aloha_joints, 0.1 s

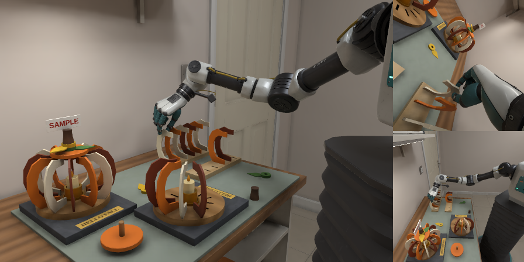R joints 28 52 70 77 -70 -72, 526 -552 143, 31 -17 -93, 66 74 9, 6, tips 15 31 124, 15 62 125, 7 44 74, -10 40 66, -22 40 59. Torso joints 449. Base. Camera 413 511 422, 0 -97 -25, -100 0 1
[0.495, 0.910, 1.214, 1.343, -1.224, -1.263, 0.07, 0.015, 0.031, 0.124, 0.015, 0.062, 0.125, 0.007, 0.044, 0.074, -0.010, 0.040, 0.066, -0.022, 0.040, 0.059, 0.449, 0.000, 0.000, 0.000]

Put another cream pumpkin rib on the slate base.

[0.496, 0.910, 1.212, 1.343, -1.224, -1.264, 0.02, 0.015, 0.036, 0.124, 0.016, 0.057, 0.125, 0.006, 0.044, 0.075, -0.010, 0.040, 0.066, -0.022, 0.040, 0.059, 0.449, 0.000, 0.000, 0.000]
